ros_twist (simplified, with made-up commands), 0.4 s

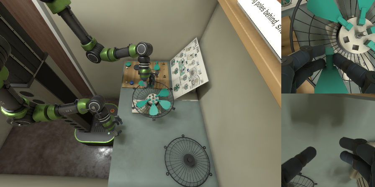R 374 -240 107, 34 7 -94, -20 98 -1, 34, tips 0 -26 146, 12 25 146, -12 25 147. L 563 15 201, 35 -10 -93, -41 -91 -5, 7, tips 0 14 145, 12 -11 146, -12 -10 146. Base. Camera 508 -451 877, -1 51 -86, 100 3 0

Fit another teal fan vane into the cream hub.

right_twist: {linear: {x: 0.000, y: -0.001, z: 0.000}, angular: {x: 0.00, y: 0.00, z: 0.00}}
right_gripper: {position: 0.034}
right_thumb: {thumb_x: 0.000, thumb_y: 0.000, thumb_z: 0.000}
right_index: {index_x: 0.000, index_y: 0.000, index_z: 0.000}
right_middle: {middle_x: 0.000, middle_y: 0.000, middle_z: 0.000}
left_twist: {linear: {x: -0.025, y: -0.078, z: -0.038}, angular: {x: 0.01, y: 0.00, z: -0.33}}
left_gripper: {position: 0.000}
left_thumb: {thumb_x: 0.000, thumb_y: 0.000, thumb_z: 0.000}
left_index: {index_x: 0.000, index_y: 0.000, index_z: 0.000}
left_middle: {middle_x: 0.000, middle_y: 0.000, middle_z: 0.000}
cmd_vel: {linear: {x: 0.000, y: 0.000}, angular: {z: 0.000}}
